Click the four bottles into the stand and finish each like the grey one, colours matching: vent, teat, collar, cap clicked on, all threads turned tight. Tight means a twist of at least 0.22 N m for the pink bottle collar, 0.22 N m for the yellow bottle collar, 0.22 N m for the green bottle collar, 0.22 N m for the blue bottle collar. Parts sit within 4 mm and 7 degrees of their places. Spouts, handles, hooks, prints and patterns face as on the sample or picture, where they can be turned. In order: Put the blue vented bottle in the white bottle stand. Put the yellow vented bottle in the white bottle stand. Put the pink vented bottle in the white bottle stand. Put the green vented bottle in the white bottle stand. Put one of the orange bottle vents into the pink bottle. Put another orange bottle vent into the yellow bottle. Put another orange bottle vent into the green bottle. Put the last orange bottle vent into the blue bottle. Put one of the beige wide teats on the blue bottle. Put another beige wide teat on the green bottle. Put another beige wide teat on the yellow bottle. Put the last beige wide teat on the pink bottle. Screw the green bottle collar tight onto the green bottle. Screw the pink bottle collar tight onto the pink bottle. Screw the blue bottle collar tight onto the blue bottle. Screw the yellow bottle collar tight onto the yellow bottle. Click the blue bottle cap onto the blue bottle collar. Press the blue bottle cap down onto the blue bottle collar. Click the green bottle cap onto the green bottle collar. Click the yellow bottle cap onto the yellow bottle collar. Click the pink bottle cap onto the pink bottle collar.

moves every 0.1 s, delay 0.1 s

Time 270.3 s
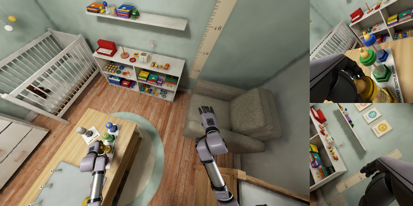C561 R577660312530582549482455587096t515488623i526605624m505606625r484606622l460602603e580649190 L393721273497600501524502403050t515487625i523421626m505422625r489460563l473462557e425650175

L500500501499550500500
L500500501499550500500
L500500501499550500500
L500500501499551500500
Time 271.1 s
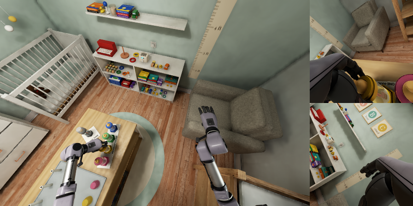C561 R577660313530582549482455587096t515488623i526605624m505606625r484606622l460602603e580649190 L393721273497600504410499456049t516486625i523421626m505423625r489460563l473462557e406645197

L501499500497550501500
L501499499497544501500
L500499499497534501500t499498500
L500499499497520500500
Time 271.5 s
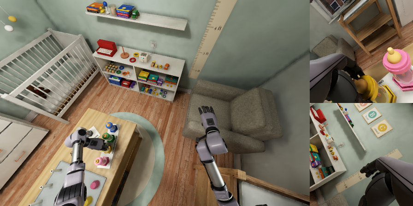C561 R577660313530582549482455587096t515488623i526605624m505606625r484606622l460602603e580649190 L394721273499600504405498530049t516486625i523421626m505423625r489460563l473462557e413643222

L500499499498508500500
hold
hold
L500500500500505501500
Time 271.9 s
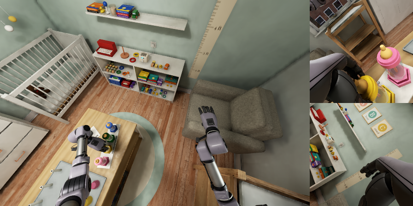C561 R577660313530582549482455587096t515488623i526605624m505606625r484606622l460602603e580649190 L394721273499600502409498541049t515486625i523420626m505423625r489460563l473462557e414643224

L500500500500510501500t500491499i500506499m500504499
L500500500500514500500t500480496i499512498m500509497r500499498l500500498
L500500500500516500500t501469493i499517497m500514496r500500497
L500500500499514501500t501469492i499517497m500514496r500500497l500500498
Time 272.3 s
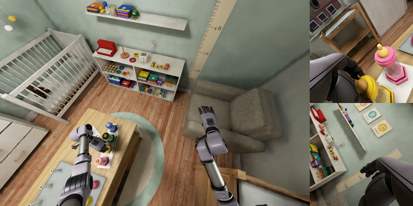C561 R577660313530582549482455587096t515488623i526605624m505606625r484606622l460602603e580649190 L394721273499600503416498554047t516485624i523421626m505424625r489459562l473462556e416642228

L500500500499512501500t501468492i499519497m500515496r500500497l500499498
L499499500500511500500r500499497l500499498
L500500500500499500500l500499498
hold
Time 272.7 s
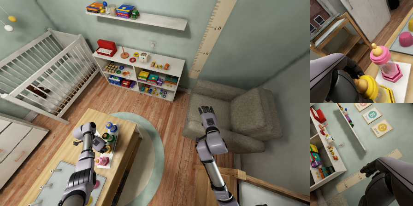C561 R577660313530582549482455587096t515488623i526605624m505606625r484606622l460602603e580649190 L394721274499600503425498566046t517484624i523421626m505425625r488459558l473461553e418642230

Lt499468492r500499498l500499498
L500500500
hold
Lt500474494i499515497m500512497r500499500
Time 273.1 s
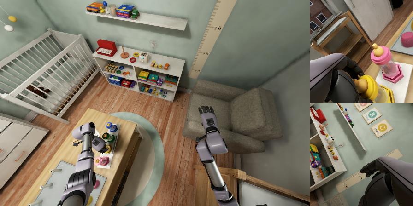C561 R577660312530582549482455587096t515488623i526605624m505606625r484606622l460602603e580649190 L394721273499600502422498562047t516485625i523421625m505424625r488458556l472460551e418642230

Lt500490499i500506499m500505499r500500501
Lt500501500i500499500m500499500
Lr500501500
L500501500i500499500
Lt499500500m500499500
Lt500502500i500498500m500498500
Lt500507500i501494500m500493500r500501502l500501502
Lt500510500i501491500m500489500r500501505l500502505
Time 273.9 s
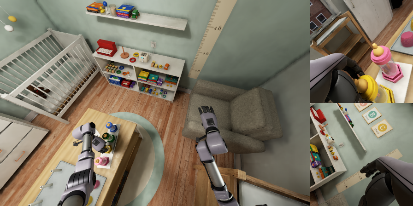C561 R577660313530582549482455587096t515488623i526605624m505606625r484606622l460602603e580649190 L394721273499600502422498563053t516488625i524418626m505421625r488458556l472460551e418642230

Lt499506500i501494500m500492500r500501507l501502506
Li500499500l500501505
Lt500499500r500500505l500500503
Ll500500502
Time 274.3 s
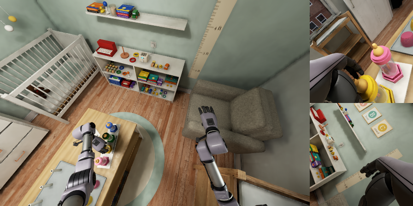C561 R577660312530582549482455587096t515488623i526605624m505606625r484606622l460602603e580649190 L394721273499600502422498563068t515495625i524412626m505412625r489460563l473462558e418642230

Lt500499500
L500498500
L499486500
L497474498
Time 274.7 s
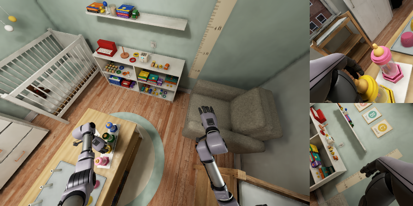C561 R577660313530582549482455587096t515488623i526605624m505606625r484606622l460602603e580649190 L394719273499600502422498563067t515494625i524412626m505412625r489459566l473462559e417643228

L482476489
L464485477
L453491469m500501500
L455494468499499500500
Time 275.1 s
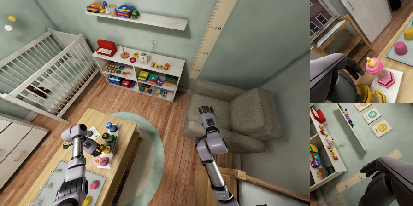C561 R576660312530582549482455587096t515488623i526605624m505606625r484606622l460602603e580649190 L381711265499600502422497563066t515494625i524412626m505412625r489459566l473462559e408642220

L465496471495492506500
L473497476491484512500
L480499482488479517500
L483500484486476519500
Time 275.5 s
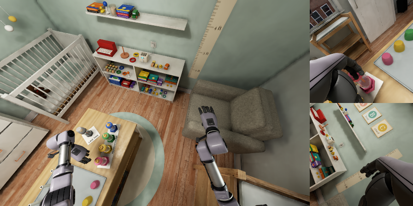C561 R577660312530582549482455587096t515488623i526605624m505606625r484606622l460602603e580649190 L368710254484598489412491547066t515494625i524412626m505413625r489459566l473462559e401639214

L484500484486475520500
L484501483487475521500
L484501481488474522500
L484502481489475522500
